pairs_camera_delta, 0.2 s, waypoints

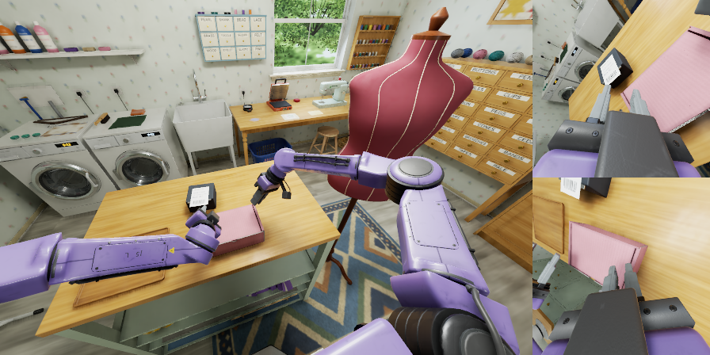R -39 92 705, -51 71 49, 62 -10 78, 16. L -206 129 622, -22 -16 96, 64 72 27, 37. Base. Camera 663, 0 -76 -65

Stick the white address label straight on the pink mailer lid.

R: position x=+15 y=-4 z=-3 rotation rx=-4.9 ry=+11.4 rz=+1.3 grip=-7 | L: position x=-30 y=-12 z=+29 rotation rx=-2.4 ry=-1.2 rz=+12.2 | base forward=+0 left=+0 turn_left=+0.0
